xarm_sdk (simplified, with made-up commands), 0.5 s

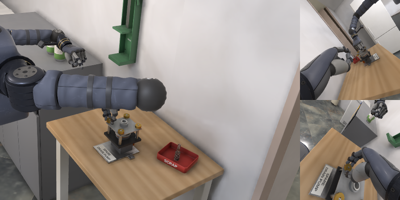R 459 -93 132, 0 0 -100, 13 99 0, 16, tips 14 31 124, 24 63 125, 6 61 125, -10 42 56, -22 42 51. L 501 221 200, 3 -64 -77, -3 77 -64, 0, tips 32 -78 95, 29 -109 121, 6 -40 64, -10 -38 59, -22 -37 55. Camera -303 -1082 958, 61 62 -50, 76 -64 12
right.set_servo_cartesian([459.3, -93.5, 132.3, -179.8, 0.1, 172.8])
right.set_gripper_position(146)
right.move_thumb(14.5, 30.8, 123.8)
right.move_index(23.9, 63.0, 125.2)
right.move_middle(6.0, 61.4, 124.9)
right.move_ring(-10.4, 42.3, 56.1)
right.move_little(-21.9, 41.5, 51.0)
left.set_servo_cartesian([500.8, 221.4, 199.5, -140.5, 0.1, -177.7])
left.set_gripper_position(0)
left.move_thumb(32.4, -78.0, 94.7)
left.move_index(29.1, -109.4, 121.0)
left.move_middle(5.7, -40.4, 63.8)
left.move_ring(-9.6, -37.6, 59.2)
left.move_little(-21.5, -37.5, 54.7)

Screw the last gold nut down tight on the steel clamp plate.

right.set_servo_cartesian([458.0, -92.1, 133.2, -180.1, -0.1, 150.4])
right.set_gripper_position(15)
right.move_thumb(17.4, 44.3, 120.0)
right.move_index(22.8, 55.0, 123.3)
right.move_middle(6.1, 56.4, 122.9)
right.move_ring(-10.7, 42.6, 55.9)
right.move_little(-21.2, 40.8, 51.2)
left.set_servo_cartesian([501.3, 222.2, 200.5, -140.4, 0.2, -177.6])
left.move_thumb(32.6, -78.7, 94.0)
left.move_index(29.0, -109.9, 121.9)
left.move_middle(5.7, -40.4, 63.7)
left.move_ring(-9.6, -37.7, 59.0)
left.move_little(-21.3, -37.5, 54.7)
